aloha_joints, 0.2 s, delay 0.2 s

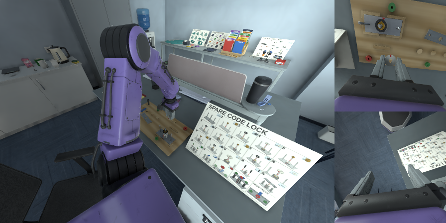R joints 152 27 59 75 12 -136 92, 462 -164 461, 0 0 -100, 0 100 0, 94. L joints 159 23 -31 109 3 -47 -9, 407 497 117, 4 1 -100, -14 99 0, 31. Torso joints 654. Base. Head 56 42. Camera 97 70 627, 42 62 -67, 83 -56 0
[2.779, 0.393, -0.539, 1.901, 0.044, -0.815, -0.165, 0.33, 2.650, 0.467, 1.027, 1.312, 0.204, -2.382, 1.607, 1.00, 0.654, 0.000, 0.000, 0.000, 0.978, 0.731]

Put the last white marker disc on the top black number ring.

[2.761, 0.269, -0.508, 1.990, 0.100, -1.079, -0.061, 0.29, 2.649, 0.466, 1.027, 1.311, 0.204, -2.381, 1.607, 1.00, 0.654, 0.000, 0.000, 0.000, 0.978, 0.731]
